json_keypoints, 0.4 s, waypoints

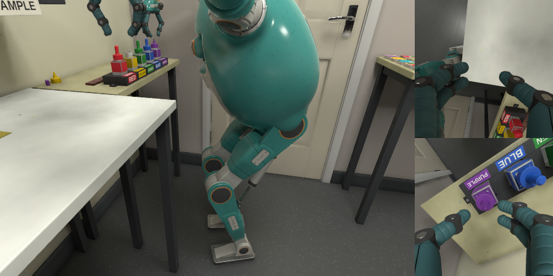R 347 -423 950, 0 -1 -100, 72 69 -1, 37, tips 0 -27 145, 12 27 146, -12 27 147. L 355 250 1015, 0 0 -100, 98 -17 0, 42, tips 0 30 146, 12 -29 147, -12 -29 146. Base. Camera 217 886 1056, -9 -88 -46, -100 10 1
{"right": {"points": [347.4, -422.3, 1070.5, 326.5, -443.0, 950.7, 367.7, -403.6, 950.3], "thumb": [0.0, -27.4, 145.0], "index": [11.5, 26.8, 146.4], "middle": [-11.5, 26.8, 146.5]}, "left": {"points": [355.8, 249.7, 1135.4, 385.9, 244.1, 1015.3, 324.5, 255.0, 1015.6], "thumb": [0.0, 30.3, 145.9], "index": [11.5, -28.8, 146.7], "middle": [-11.5, -29.4, 146.4]}, "base": [0.0, 0.0, 0.000]}

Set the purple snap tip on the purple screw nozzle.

{"right": {"points": [452.0, -321.3, 1053.8, 442.8, -346.1, 933.3, 470.1, -295.2, 934.5], "thumb": [0.0, -27.3, 145.1], "index": [11.5, 27.1, 146.5], "middle": [-11.5, 27.0, 146.4]}, "left": {"points": [355.9, 249.6, 1135.6, 386.3, 244.0, 1015.5, 324.4, 254.9, 1015.8], "thumb": [0.0, 30.4, 145.9], "index": [11.5, -29.5, 146.7], "middle": [-11.5, -29.5, 146.3]}, "base": [-0.2, 0.0, 0.000]}
